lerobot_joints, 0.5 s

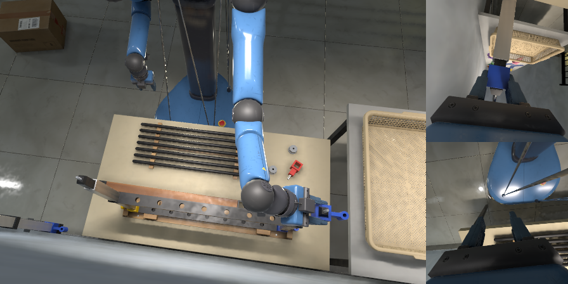R joints -5 -47 135 0 -92 0, 140 -209 737, -7 0 -100, -8 100 1, 54. L joints 7 63 64 -58 -106 55, 690 473 1183, -1 82 -57, -100 -1 0, 40. Torso joints 619. Base. Camera 819 217 2010, -33 -6 -94, -13 99 -2
{"right_j1.pos": -4.9, "right_j2.pos": -47.1, "right_j3.pos": 134.9, "right_j4.pos": 0.3, "right_j5.pos": -91.6, "right_j6.pos": 0.2, "right_grip.pos": 57, "left_j1.pos": 7.0, "left_j2.pos": 62.9, "left_j3.pos": 64.0, "left_j4.pos": -57.7, "left_j5.pos": -105.6, "left_j6.pos": 55.4, "left_grip.pos": 42, "t1.pos": 619.3, "forward.pos": 0.0, "left.pos": 0.0, "turn_left.pos": 0.0}

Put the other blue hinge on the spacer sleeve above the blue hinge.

{"right_j1.pos": -5.0, "right_j2.pos": -47.2, "right_j3.pos": 134.9, "right_j4.pos": 0.3, "right_j5.pos": -91.6, "right_j6.pos": 0.3, "right_grip.pos": 57, "left_j1.pos": 7.1, "left_j2.pos": 61.4, "left_j3.pos": 64.3, "left_j4.pos": -57.3, "left_j5.pos": -105.0, "left_j6.pos": 56.4, "left_grip.pos": 57, "t1.pos": 619.3, "forward.pos": 0.0, "left.pos": 0.0, "turn_left.pos": 0.0}
